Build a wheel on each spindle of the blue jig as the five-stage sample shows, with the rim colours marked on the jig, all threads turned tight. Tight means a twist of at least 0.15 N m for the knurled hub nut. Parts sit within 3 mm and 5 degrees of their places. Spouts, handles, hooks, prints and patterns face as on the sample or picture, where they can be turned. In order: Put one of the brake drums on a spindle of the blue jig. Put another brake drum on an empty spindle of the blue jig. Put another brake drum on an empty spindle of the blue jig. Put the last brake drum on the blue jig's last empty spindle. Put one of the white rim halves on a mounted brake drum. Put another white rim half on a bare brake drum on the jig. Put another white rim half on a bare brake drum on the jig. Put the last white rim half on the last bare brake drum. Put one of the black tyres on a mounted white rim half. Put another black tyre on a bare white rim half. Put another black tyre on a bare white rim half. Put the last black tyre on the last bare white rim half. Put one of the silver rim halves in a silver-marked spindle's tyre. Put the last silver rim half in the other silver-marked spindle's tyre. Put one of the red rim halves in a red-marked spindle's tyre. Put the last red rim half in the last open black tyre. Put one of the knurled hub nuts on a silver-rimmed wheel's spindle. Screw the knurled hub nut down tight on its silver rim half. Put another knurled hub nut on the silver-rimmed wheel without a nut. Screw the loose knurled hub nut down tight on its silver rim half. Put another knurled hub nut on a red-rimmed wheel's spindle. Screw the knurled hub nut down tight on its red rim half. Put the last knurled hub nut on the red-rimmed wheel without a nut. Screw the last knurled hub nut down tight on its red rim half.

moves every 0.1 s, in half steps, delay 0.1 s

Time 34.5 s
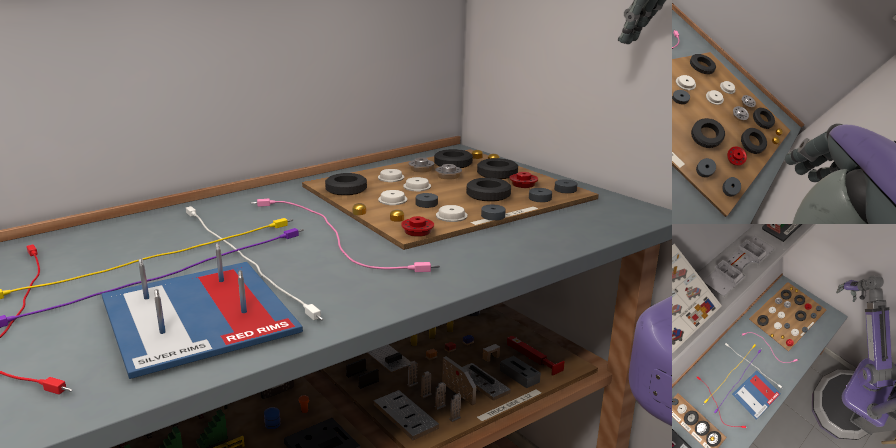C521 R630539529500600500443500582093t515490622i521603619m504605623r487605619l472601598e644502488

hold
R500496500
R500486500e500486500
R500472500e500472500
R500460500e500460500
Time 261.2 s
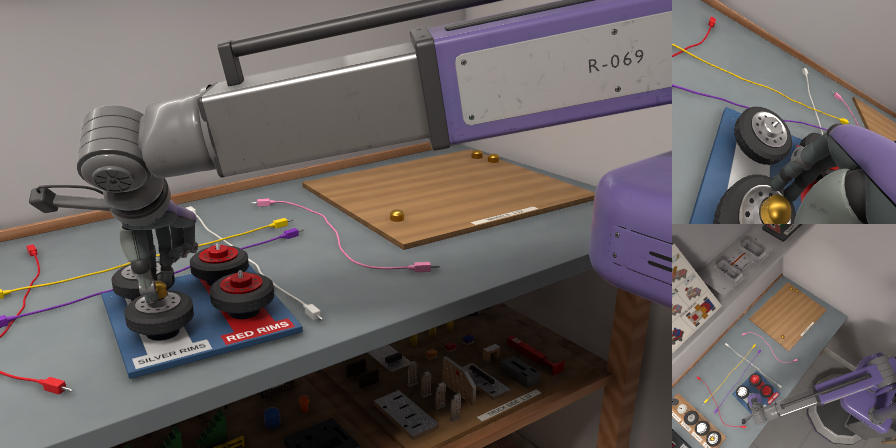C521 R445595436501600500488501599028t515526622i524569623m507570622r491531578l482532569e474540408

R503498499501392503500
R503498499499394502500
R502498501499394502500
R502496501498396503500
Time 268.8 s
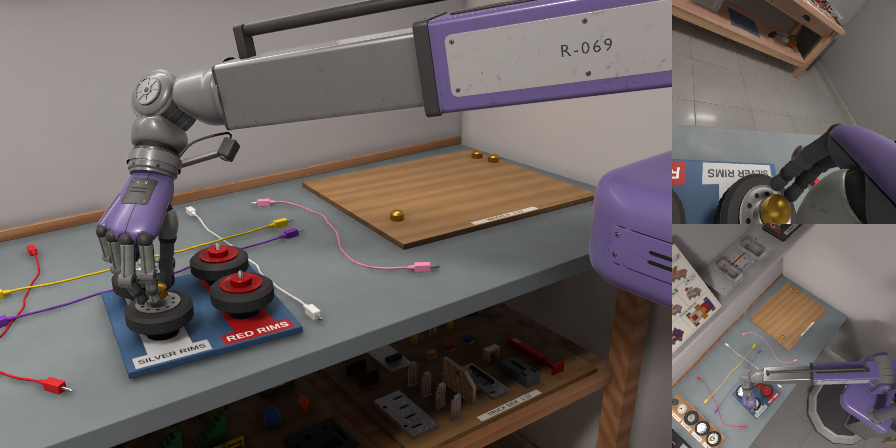C521 R445595436499600501487501401028t516526621i524569623m506569622r492531579l482532570e471540455

R502496501499408497500t499503500i500499500m500497500
R502496501499426497500t499504500i500495500m500496500
R503496499499454497500i500492500
Rt500503500i500498500m500496500
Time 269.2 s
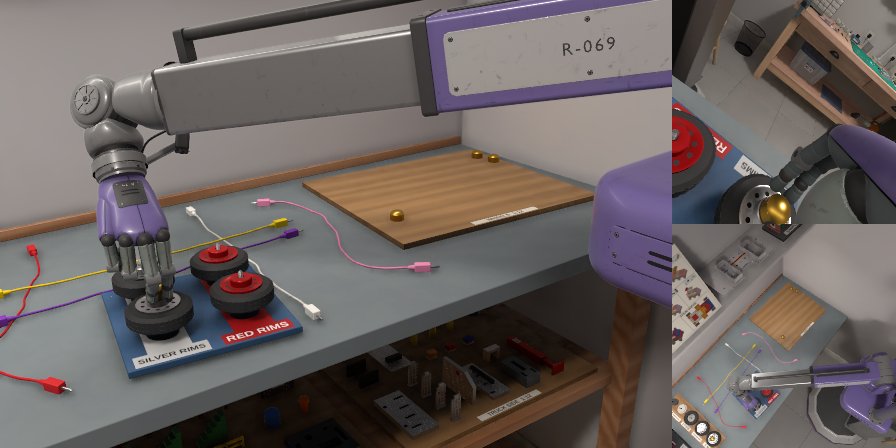C521 R445595436499600500546501411023t515528622i524567623m506566622r492531579l482532570e454540452

R501498498499512497500t500498500i500497500m500496500
R501498498500538500500t500503499i500501500m500500499r500500499
R502498501500568500500t501511497i499496499m500497498r500499496l500500498
R502498501500590500500t502517494i499494498m500494497l501499496
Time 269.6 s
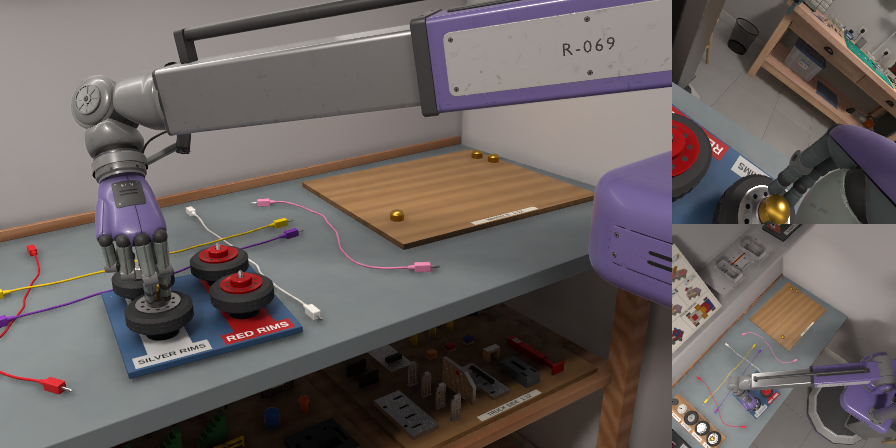C521 R445595436500600500533500406020t515529621i524564623m506564622r492531579l482532570e455540452

R503498499500602500500t503518494i499493498m500493498r500499496
R504496498499606502500i499493498r500499496l502499496
R504496498499608502500i499492498r500499496l502500496
R503496499501608503500r500499496l501500496
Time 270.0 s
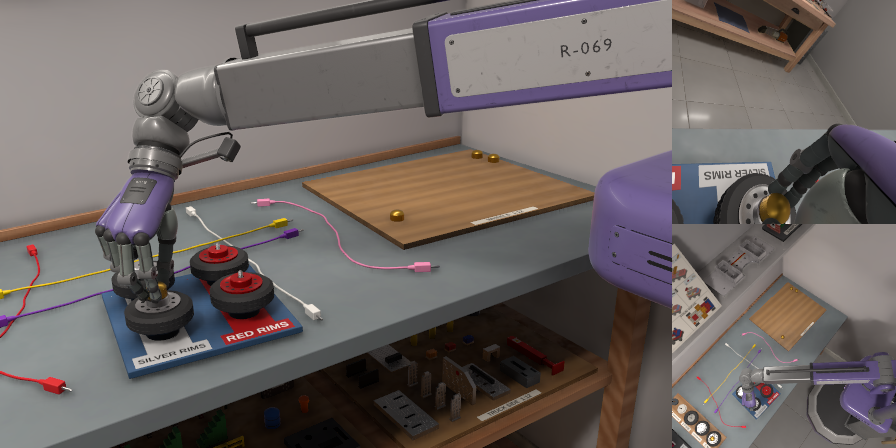C521 R445595436501600500462500407016t515531621i524563622m506562622r492530574l483531565e472540455

R503496499501606503500i499493499r500499496l501499496
R501498498502606501500r500499496l500499496
R501498498500606500500r500499496
R503498499501606503500r500499496l500500498
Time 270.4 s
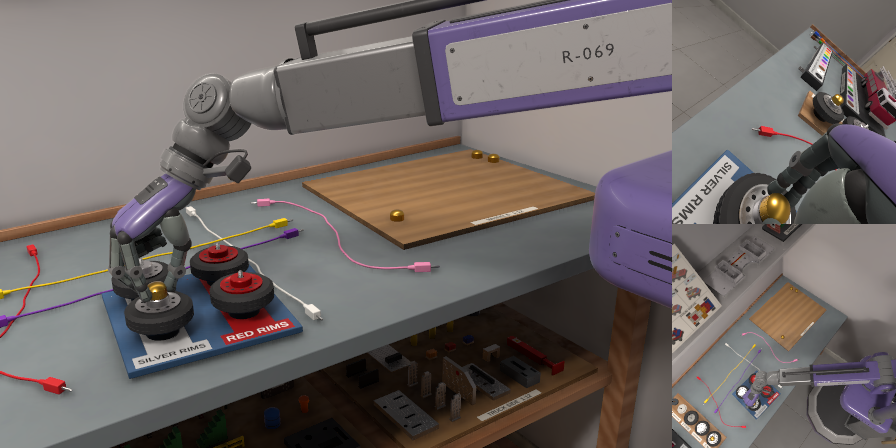C521 R445595436501600500409501460016t515531621i524562623m506562622r492529569l484530560e490540445

R501498498502604501500r500500496
R501498498502604501500
R501498498502604501500m499493497r500500497l500501499
R501498498502604501500
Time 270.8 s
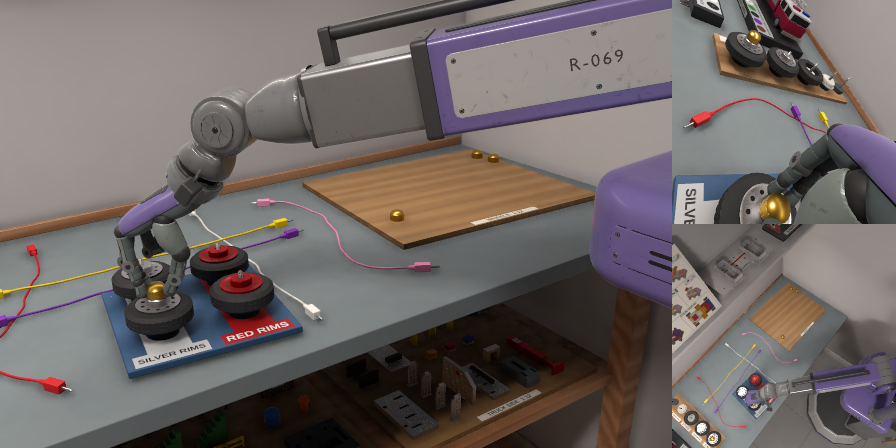C521 R445595436501600499405501532016t514531621i524563623m506563622r492528566l483530558e496539428

R500498500503604499500
R499498502503606499500
R499498502503608499500r499501498
R502498501503608499500
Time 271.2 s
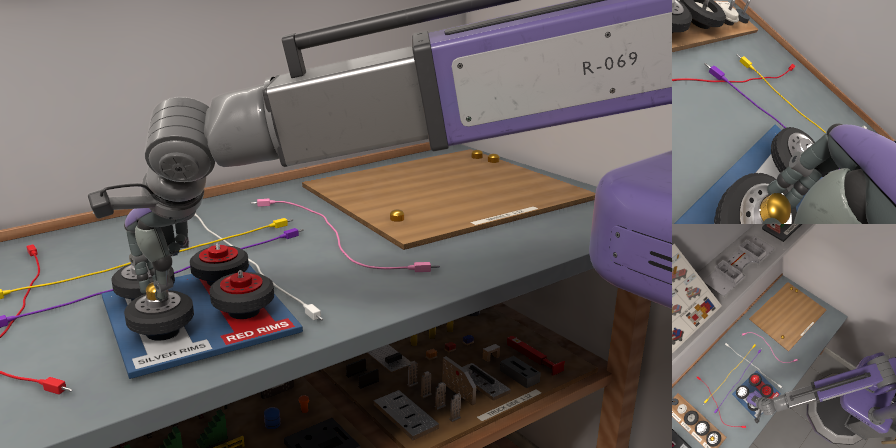C521 R445595436500600499453501588016t514531621i524563623m506562622r492528565l483531556e488539413

R502498501503608499500
R501498503501606498500
R501498503499606497500
R501498503499606497500t503516494m500494498
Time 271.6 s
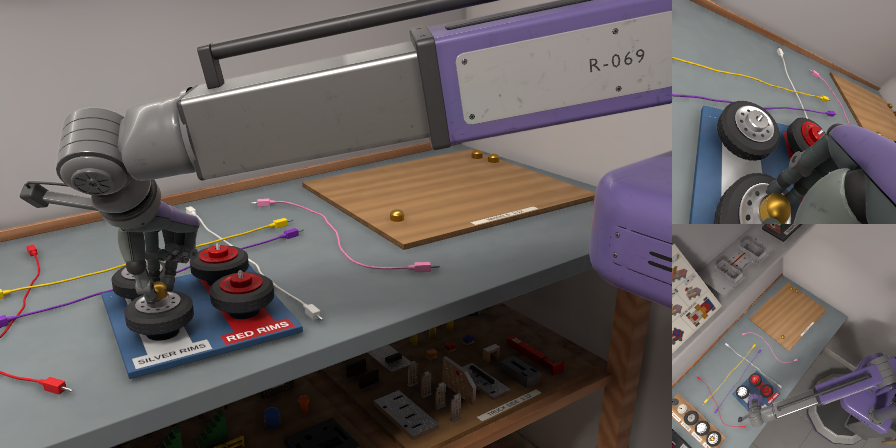C521 R445595436499600500527501596016t515531621i524563623m506562622r492529564l483531556e469540407

R502496501499594497500t501508498i499497499m500497499r500500499
R502496501499576497500t501500500i500501500m500501500r501500500
R503498502499550497500t500499500r499500500
Rr499500500
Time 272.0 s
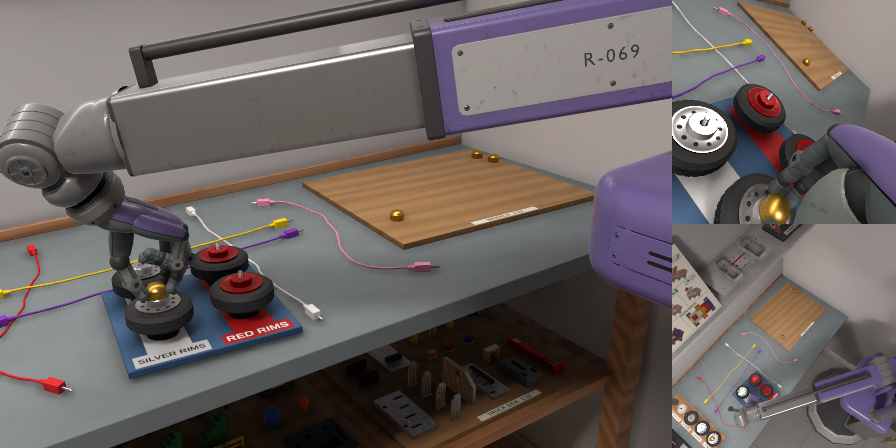C521 R445595436499600500578501563019t514530622i524564623m506563622r492529564l483531556e452540413

R502498501t500500499i500501500m500501500
Rt501499500i500502500m500502500
Rt501498500i500503500m500503500r500500499
Rt501498500
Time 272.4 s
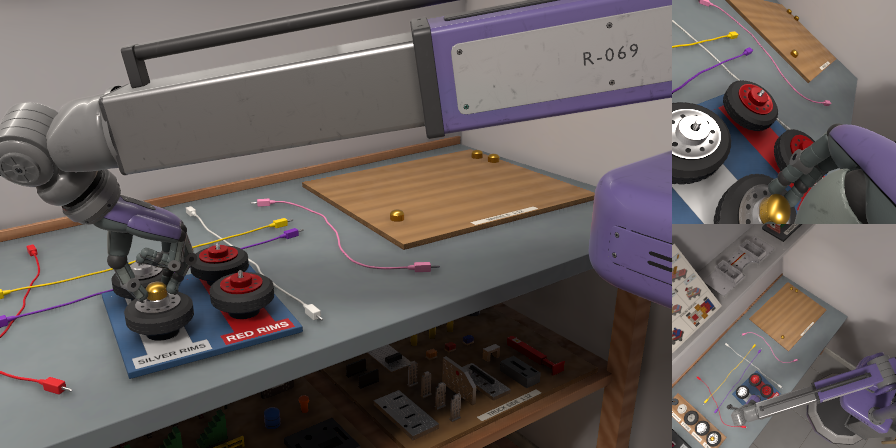C521 R445595436500600500580500559022t514528621i524565623m506565622r492529565l483531556e450540415

R502498501500486500500i500502500r501500500l500500501
R502498501500464500500i500502500m500502500r500500504l500500502
R503498499500436500500i500502500m500502501r499502509l500500507
R503498499500412500500m501502501l500499508
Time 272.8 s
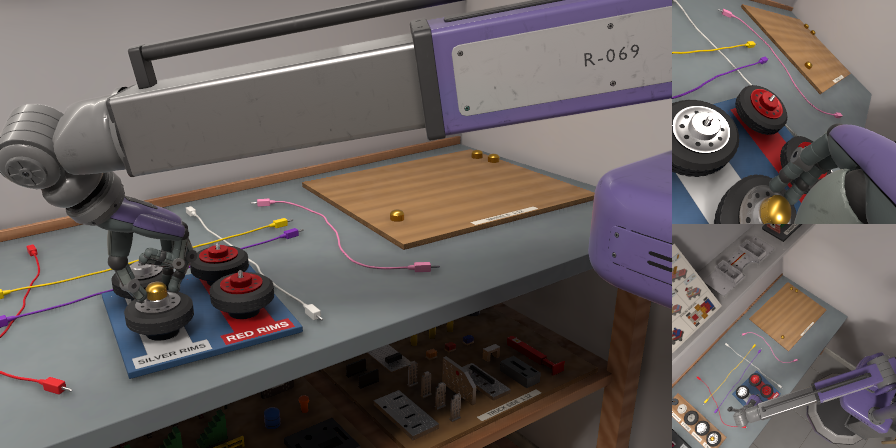C521 R445595436500600500569500572026t515526621i524568623m506567622r492529567l483531558e452540413

R503498499502398501500t500499501m501502501r500502508l500501509
R503498499501394503500i500501500r500501503l500500505
R503496499501394503500m500501500r500501503l500500504
R502496501501394503500l500501502
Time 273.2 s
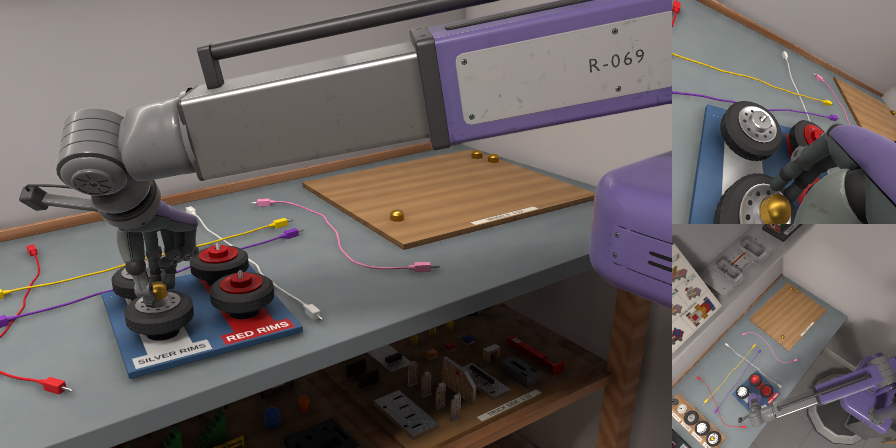C521 R445595436501600499505500600029t515525622i524569623m507569623r491531576l482531567e469540407

R500498500501394503500l500501502
R501498498499394502500
R503498499499394502500l500501502
R503498502499394502500
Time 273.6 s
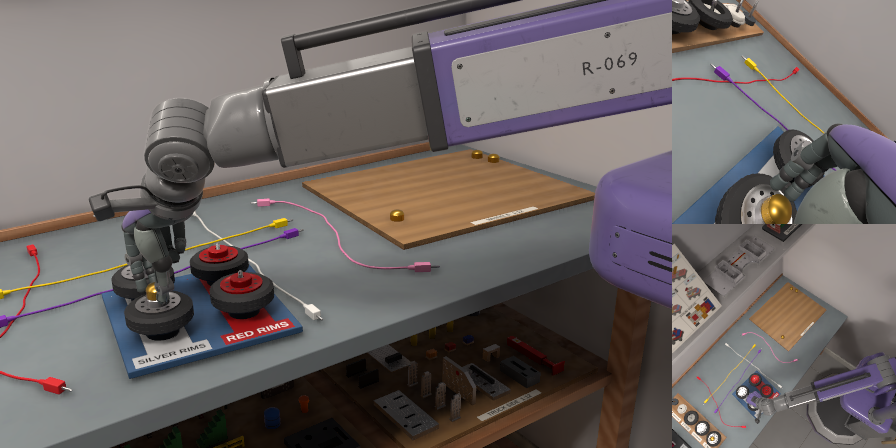C521 R445595436501600500434501575029t515525622i524570623m506570623r491532578l482532569e488540413

R502498501498394503500
R501496503498398503500
R501496503498398503500
R501496503498396503500
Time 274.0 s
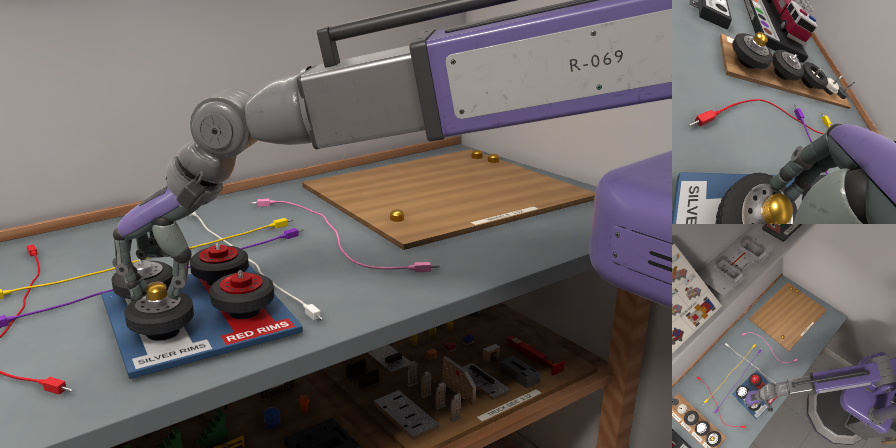C521 R445595436501600501401501511029t515525622i524570623m506570623r491532578l482532570e496539428

R502496501498394503500
R502496501497394501500
R502496501497394501500
R500496500497394501500
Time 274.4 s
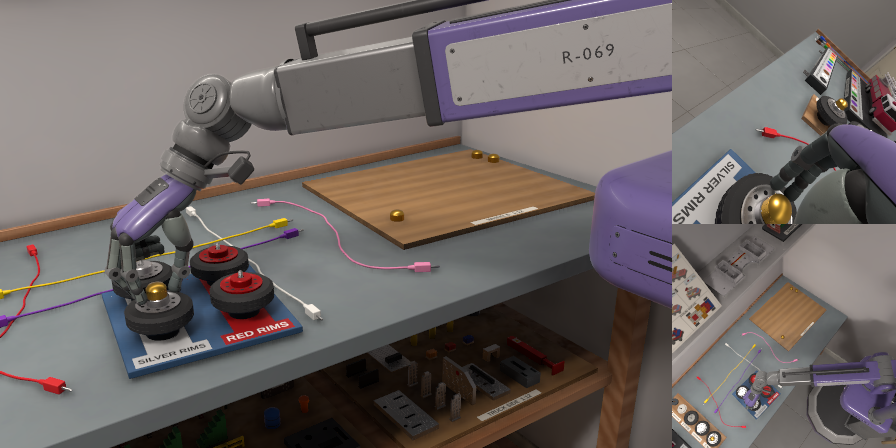C521 R445595436500600501420501440029t515525622i524570623m506570623r491532578l482532570e490540445

R502496501498394499500
R502496501498394499500
R502496501498394499500
R502496501499394497500
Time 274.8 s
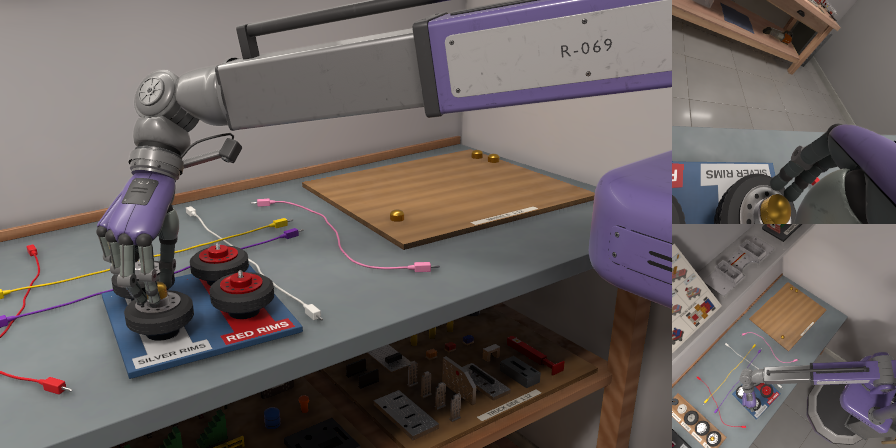C521 R445595436499600501483501401029t515525622i524570623m506570623r491532578l482532570e472540454

R502496501499402497500t500505499i500498500m500497500
R502498501499422497500t500506499i500497500m500495500
R501496498499448497500t500505500i500497500
R502496501499476497500t500499500i500497500m500495500
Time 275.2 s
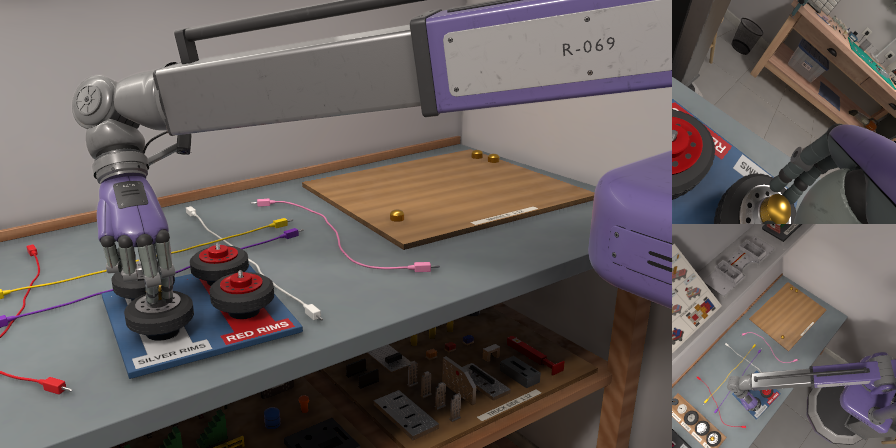C521 R445595436499600500545501411023t515529622i524567623m506566623r491532578l482532570e455540452

R503496499499506497500i500497500
R503498499500534500500i500497500m500499500
R502498501500562500500t500504499i500501500m500499499
R502498501500586500500t501510497i499499499m500496498r500499497l501500499
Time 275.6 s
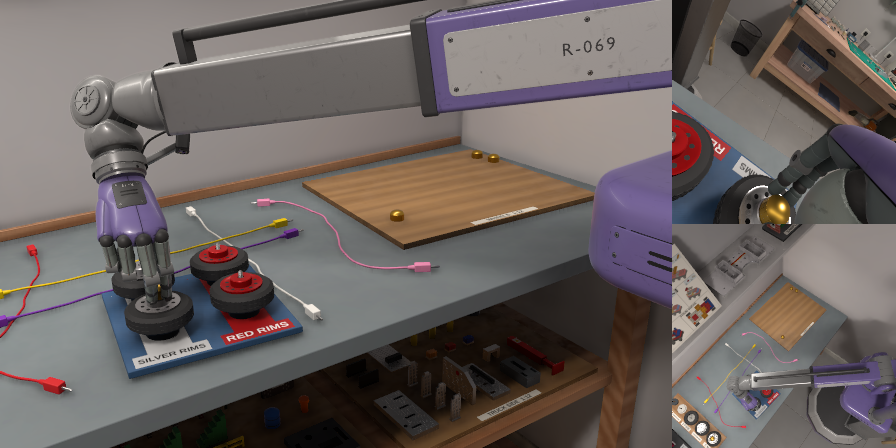C521 R445595436500600500535500406021t515527622i524564623m506564623r491532578l482532570e454541452

R503498499500600500500t502515496i499496499m499493498r500499496l501499496
R503498499499604502500t502518494i499493498m499490496r500499496
R503496499499606502500i499493499r500499496l502499496
R501498498499606502500t502518493i499493498r500499496l502500496
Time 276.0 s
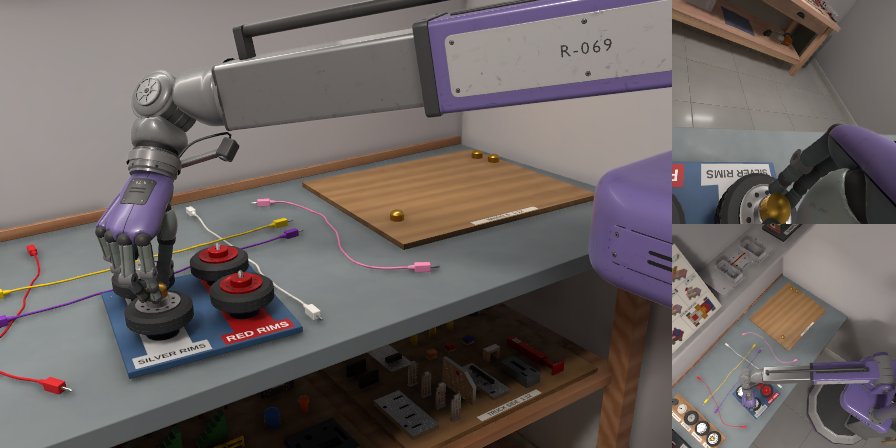C521 R445595436501600500466500406016t515531621i523563622m506562622r491531575l483531566e471540455

R501498498501608503500r500499496l501500496
R501496498502608501500r500499496l501499496
R501498498502608501500r500499496l500499496
R502498501501606503500i499494499r500499496
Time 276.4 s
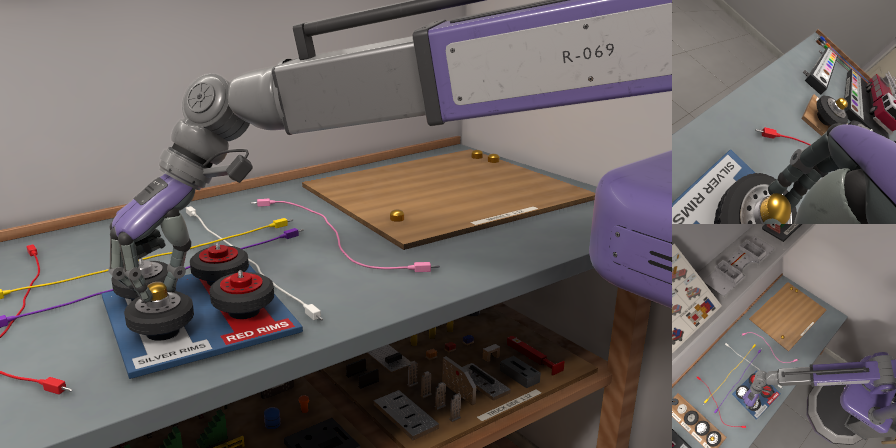C521 R445595436501600500415501447016t514531621i523562622m506562622r492530571l484531561e489540445

R502498501501604503500t504518494r500499496
R500498500502604501500r500500496l500501499
R500498500502604501500t505517494r500500496l500501499
R500498500502604501500m500490496
